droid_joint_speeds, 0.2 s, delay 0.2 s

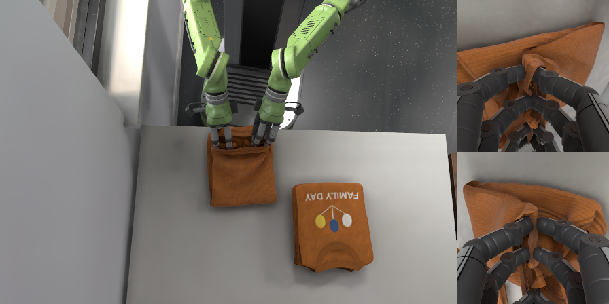R joints -23 -25 20 104 156 72 -10, 466 -47 48, 59 19 -79, -77 -18 -62, 0, tips 19 -5 147, 18 10 146, -18 6 147, -18 -10 148. L joints -28 -26 12 112 147 70 19, 442 61 49, 64 -12 -76, 77 18 62, 0, tips 19 2 146, 18 -14 146, -18 -6 148, -18 4 148. Torso joints 749. Base. Camera 779 22 1203, -24 -4 -97, -17 99 0

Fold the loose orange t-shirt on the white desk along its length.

[0.00, 0.01, -0.05, -0.05, 0.03, -0.11, 0.05, 1.00, 0.000, 0.000, 0.000, 0.000, 0.000, 0.000, 0.000, 0.000, 0.000, 0.000, 0.000, 0.000, -0.01, 0.01, -0.04, -0.05, 0.01, -0.09, 0.07, 1.00, 0.000, 0.000, 0.000, 0.000, 0.000, 0.000, 0.000, 0.000, 0.000, 0.000, 0.000, 0.000, 0.000, 0.000, 0.000, 0.00]
